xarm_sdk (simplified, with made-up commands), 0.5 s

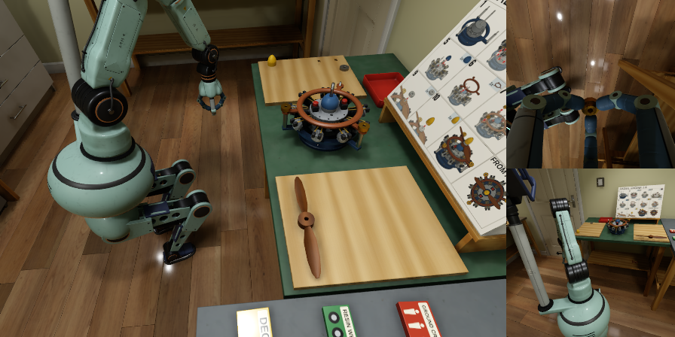R 360 116 606, -3 -1 -100, 68 -73 -2, 20, tips 0 -18 131, 15 9 131, -16 9 131. Base. Camera 72 -860 1342, 28 61 -74, 89 -46 -4
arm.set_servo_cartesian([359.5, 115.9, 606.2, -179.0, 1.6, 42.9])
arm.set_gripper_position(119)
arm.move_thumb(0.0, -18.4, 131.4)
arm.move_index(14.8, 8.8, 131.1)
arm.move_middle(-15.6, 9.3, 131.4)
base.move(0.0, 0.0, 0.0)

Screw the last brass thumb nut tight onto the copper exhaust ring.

arm.set_servo_cartesian([360.8, 118.4, 660.5, -179.5, 0.5, 42.8])
arm.set_gripper_position(32)
arm.move_thumb(0.0, -12.1, 127.8)
arm.move_index(5.0, 3.4, 124.3)
arm.move_middle(-6.2, 3.5, 125.1)
base.move(0.2, 0.0, 0.0)
